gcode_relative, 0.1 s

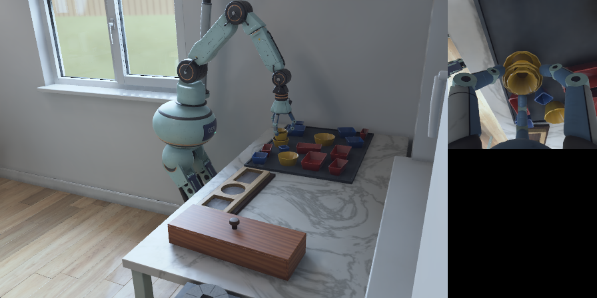R 444 -15 84, 0 -1 -100, 79 -61 1, 64, tips 0 -40 146, 35 20 146, -35 20 146. Base. Camera 993 -1750 700, -41 84 -36, 90 43 -4

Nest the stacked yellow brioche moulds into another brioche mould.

G91 G1 X0.1 Y0.1 Z-7.1 A-0.1 B-0.1 C0.1 S49.1
